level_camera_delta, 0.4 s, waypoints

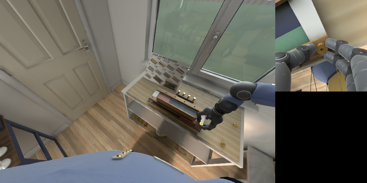R 477 683 265, 0 100 0, 40 0 -92, 16, tips 0 -22 177, 15 18 179, -15 17 179. Base. Camera 1514, 0 76 65, 100 1 0

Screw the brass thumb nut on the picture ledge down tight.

R503500501500577501484t500514494i500491495m500491496 B500500500
